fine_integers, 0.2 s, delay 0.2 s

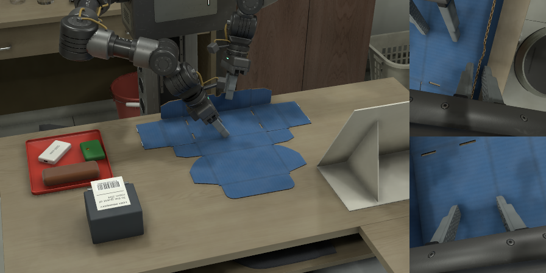R 556 -43 18, 4 55 -83, 100 -7 0, 60. L 459 17 61, 23 -29 -93, -96 7 -26, 15. Base. Camera 2052 -632 1045, -79 28 -55, 34 94 0
55575,-4256,1820,-19590,-18314,-5942,5982,45858,1713,6103,20462,-22722,5891,1538,0,0,0

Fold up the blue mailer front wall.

55525,-4279,928,-19609,-18420,-5800,6010,43424,2399,5309,20533,-22967,6557,27,0,0,-4
